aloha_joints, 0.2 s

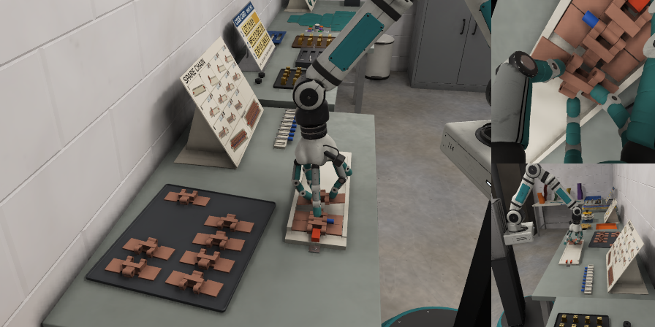R joints 9 25 118 7 47 22, 481 -42 59, -14 11 -98, 79 -58 -18, 41, tips 0 -28 147, 102 -34 138, 17 24 147, -16 23 146, -102 -33 138. Torso joints 712. Base. Camera 764 912 703, -9 -86 -50, -99 11 -2
[0.155, 0.431, 2.054, 0.127, 0.816, 0.387, 0.26, 0.000, -0.028, 0.147, 0.102, -0.034, 0.138, 0.017, 0.024, 0.147, -0.016, 0.023, 0.146, -0.102, -0.033, 0.138, 0.712, 0.000, 0.000, 0.000]

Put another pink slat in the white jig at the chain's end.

[0.153, 0.452, 2.048, 0.124, 0.810, 0.392, 0.16, 0.000, -0.025, 0.146, 0.102, -0.034, 0.138, 0.015, 0.020, 0.146, -0.016, 0.022, 0.145, -0.102, -0.033, 0.138, 0.712, 0.000, 0.000, 0.000]
